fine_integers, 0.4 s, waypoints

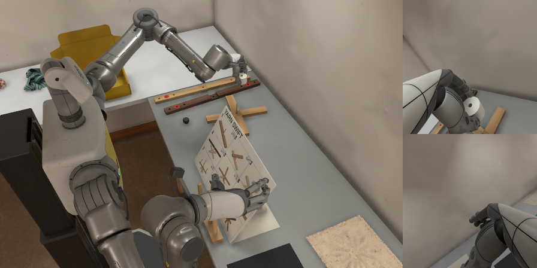R 420 -366 458, 53 73 -43, 81 -59 0, 104, tips 9 -10 133, 25 112 135, 7 113 135, -11 113 131. L 706 283 273, 28 3 -96, -61 -77 -20, 35, tips 14 -23 134, 25 -75 135, 6 -75 135, -11 -68 131. Base. Camera 201 -860 1125, 19 70 -69, 95 -31 -6
41981,-36648,45755,-20572,-10492,-13063,10370,876,-996,13307,2490,11225,13492,653,11269,13534,-1139,11309,13134,70604,28260,27330,-28196,10170,-3855,3536,1411,-2339,13405,2478,-7493,13535,643,-7497,13532,-1097,-6837,13105,0,0,0

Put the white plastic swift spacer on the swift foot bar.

42424,-36972,45526,-20585,-10450,-13019,10370,877,-993,13308,2491,11221,13493,655,11266,13535,-1140,11305,13136,70995,27966,27149,-28098,10291,-3751,2043,1409,-4073,13049,2347,-6475,13288,685,-7111,13436,-1099,-6831,13108,-710,197,183
